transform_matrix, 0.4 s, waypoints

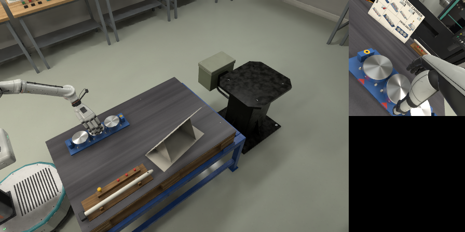R 717 -141 260, -2 -1 -100, 20 -98 0, 130, tips 21 -9 177, 30 142 178, 6 142 178, -18 143 173, -38 138 150. Base. Camera 628 -1355 1543, 35 54 -76, 80 -59 -5
matrix: 0.980 0.198 -0.018 0.717 0.198 -0.980 -0.008 -0.141 -0.019 0.004 -1.000 0.260; gripper: 0.130; thumb: 0.021 -0.009 0.177; index: 0.030 0.142 0.178; middle: 0.006 0.142 0.178; ring: -0.018 0.143 0.173; little: -0.038 0.138 0.150
base: 0.000 0.000 0.000

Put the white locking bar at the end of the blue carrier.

matrix: 0.980 0.198 -0.022 0.718 0.198 -0.980 -0.007 -0.140 -0.022 0.002 -1.000 0.265; ring: -0.018 0.142 0.173; little: -0.040 0.141 0.148
